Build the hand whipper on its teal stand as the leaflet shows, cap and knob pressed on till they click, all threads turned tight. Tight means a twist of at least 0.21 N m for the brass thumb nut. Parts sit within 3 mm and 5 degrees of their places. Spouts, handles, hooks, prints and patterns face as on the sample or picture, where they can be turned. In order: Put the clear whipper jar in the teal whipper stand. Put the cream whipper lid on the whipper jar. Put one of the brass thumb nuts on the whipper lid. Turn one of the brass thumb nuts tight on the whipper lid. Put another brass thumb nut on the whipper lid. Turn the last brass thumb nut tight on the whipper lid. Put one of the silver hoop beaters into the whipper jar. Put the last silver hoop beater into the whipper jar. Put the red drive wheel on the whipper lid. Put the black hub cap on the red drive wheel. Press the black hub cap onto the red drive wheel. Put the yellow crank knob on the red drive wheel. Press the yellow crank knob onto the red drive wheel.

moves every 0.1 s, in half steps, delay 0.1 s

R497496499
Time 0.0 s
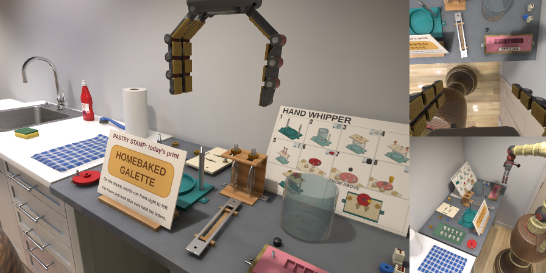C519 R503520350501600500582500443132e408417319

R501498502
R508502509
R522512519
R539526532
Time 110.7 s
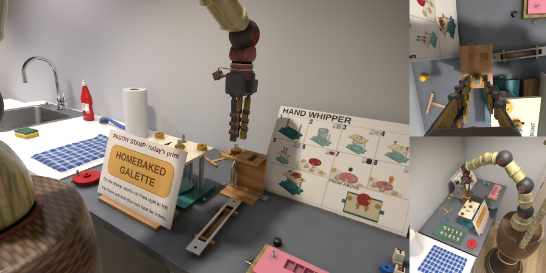C519 R523564441500600500442500418028e454440386

R499526498
R499518498502500499480
R499512498
R496510498
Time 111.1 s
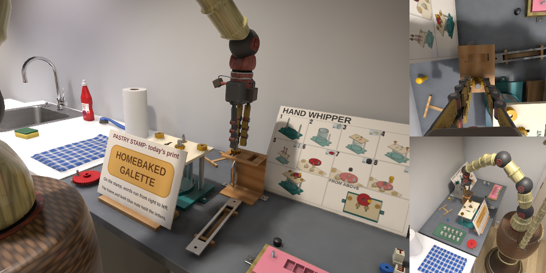C519 R523569442500600500442500418028e456441387

hold
hold
hold
hold
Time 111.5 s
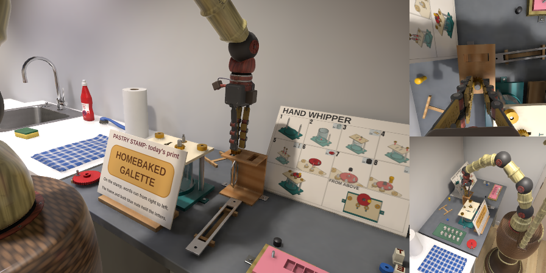C519 R523570441500600500442500418013e456442387

hold
hold
R499496498500500500495
hold
hold
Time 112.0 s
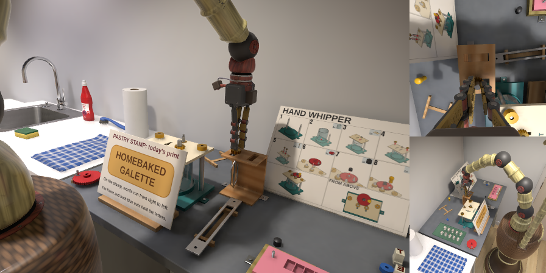C519 R523570441500600500442500418012e456442387

R499486498
R499472498
R499446498
R496424498
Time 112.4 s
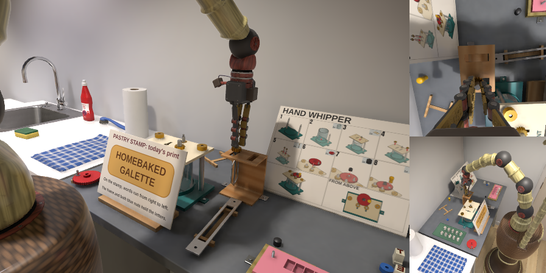C519 R523566441500600500442500418011e455440386

R497396499
R497384499
R500386500
R500398500
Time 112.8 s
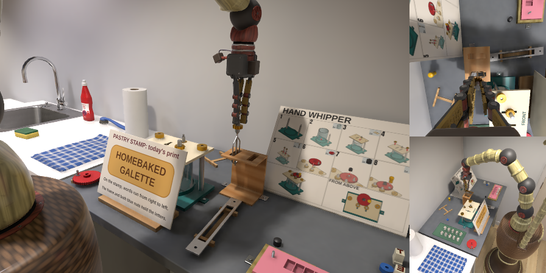C519 R523545441500600501442501418011e448433381

R496410501
R484414501
R457416505
R426420509
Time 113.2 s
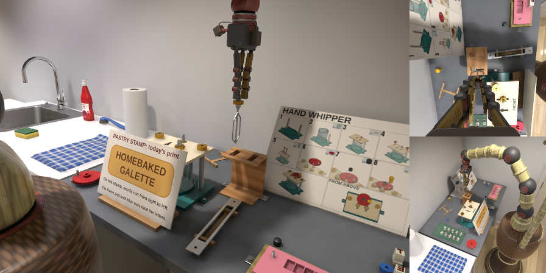C519 R522530442500600501442500418011e445430378

R396436515
R378460516
R369488517498498501500
R369508517
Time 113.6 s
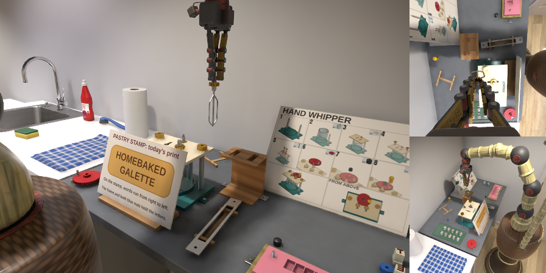C519 R497519445501600500443501418011e428422371

R373528516
R383540512
R404548505
R430550500
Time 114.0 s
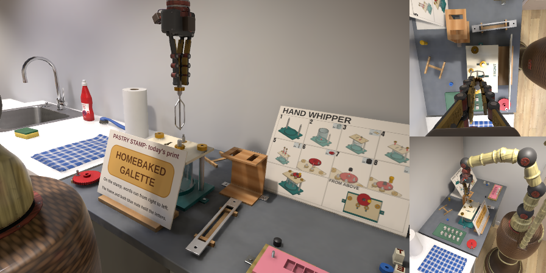C519 R474526448501600500443500418011e419420367

R459542497
R482530498
R495514496
hold
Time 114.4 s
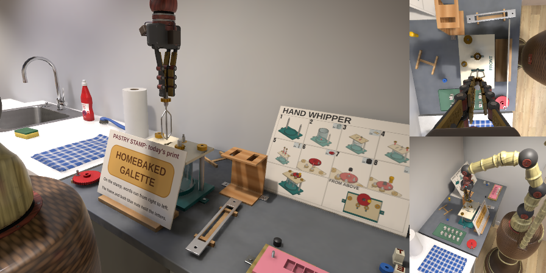C519 R468533448500600500443500418011e418421368

hold
hold
hold
hold
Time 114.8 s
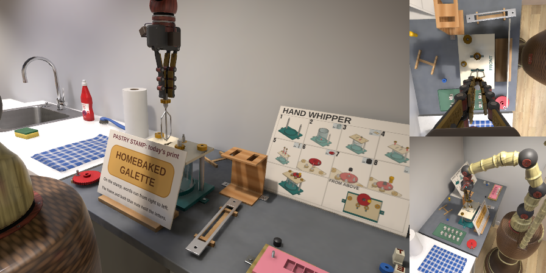C519 R468534448500600500443500418011e418421368

hold
R502498496
R504496495
hold
hold
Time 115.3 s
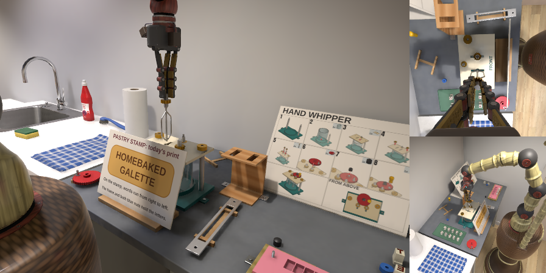C519 R469534448500600500443500418011e418421368

hold
R498502497502498499500
R495510496
R497516495
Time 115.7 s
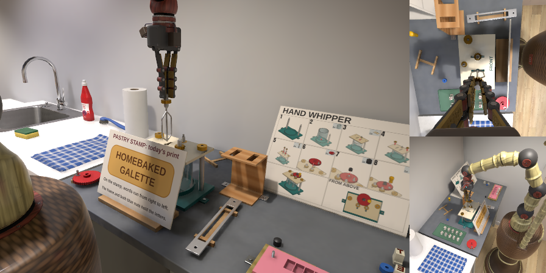C519 R468535448500600501444501417011e418421368

R499518496
R502520496
R501520497
R499520496
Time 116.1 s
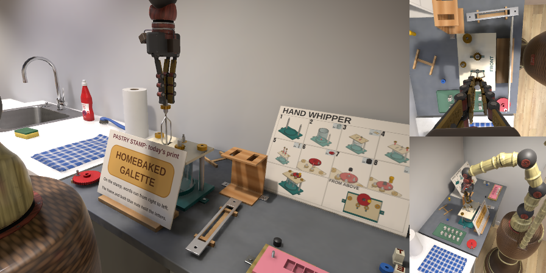C519 R468539448500600500444500417011e419422369

R499520496
R499530496
R501542497
R501558497
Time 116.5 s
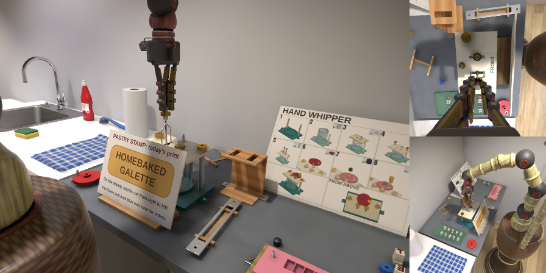C519 R468546448500600500444500417011e421423372

R501566497
R499570496
R499566496e525518536
R498554494e521516531
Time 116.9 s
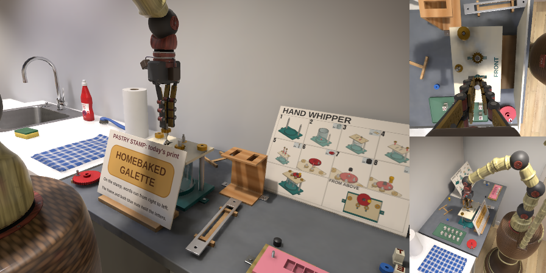C519 R468560448500600500444500417011e425427378

R501538494e517514525
R501524494e512512518
R501514497e510508515
Re507506510
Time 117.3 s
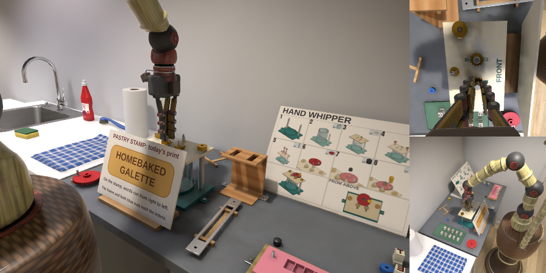C519 R468567448500600500444500417011e426428381

R501500497
R501498497
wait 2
R501498497501500502515
hold
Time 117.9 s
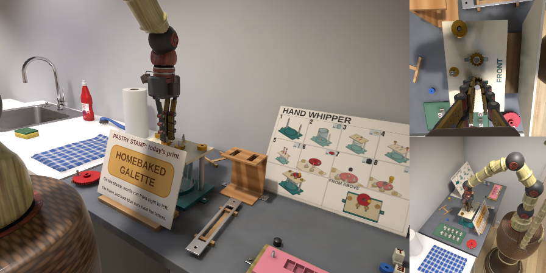C519 R468567448500600501444501417011e427429381

hold
hold
hold
hold
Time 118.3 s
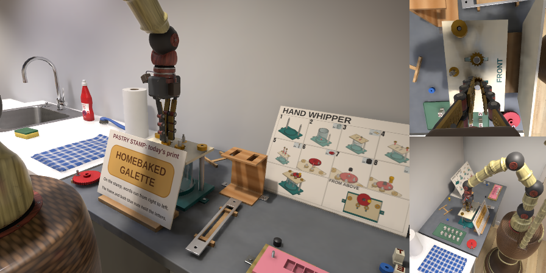C519 R468567448500600501444500417018e427429381

hold
hold
hold
hold
R501488497
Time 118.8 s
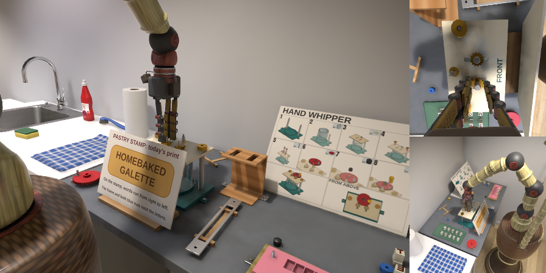C519 R468567448500600501444500417027e427429381

R501476497
R494458502502502499500
R481448508500506500514
R455454523500512500500
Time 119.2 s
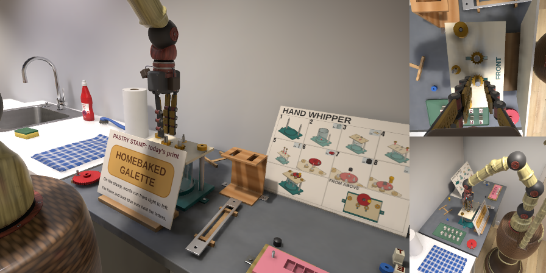C519 R467561449500600501442501418027e424426378

R431472540500516500500
R407496552500518500500
R395516552498518501500
R390534544498514501500
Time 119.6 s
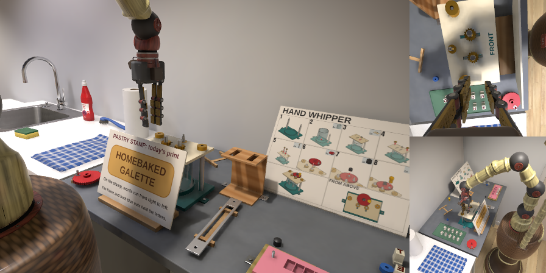C519 R450559458501600501433501426038e418426381

R389544532
R389552515501498502500
R391558500501490502500
R395562485501482502500
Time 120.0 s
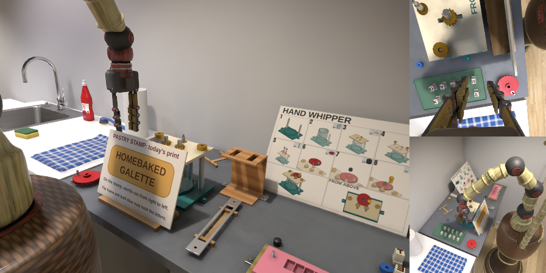C519 R428569463501600500433500426041e412429388

R398566475501474502500
R405568463501468502500
R415566457501466502500
R432558457499470503500
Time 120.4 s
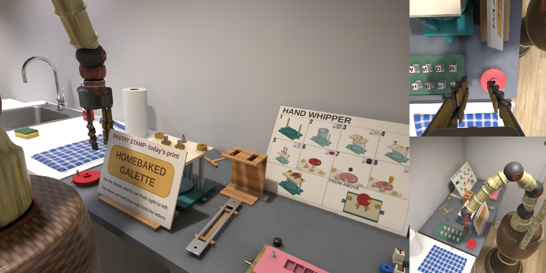C519 R408583458502600500449501414041e405433392

R449550465501476504500
R473538478501484504500
R488528486501492502500
R498512494
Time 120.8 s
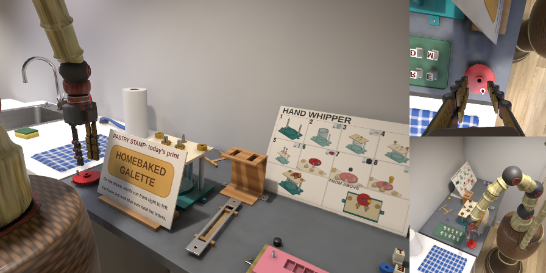C519 R401591453500600500459500409041e403435394

hold
R499496496
hold
hold
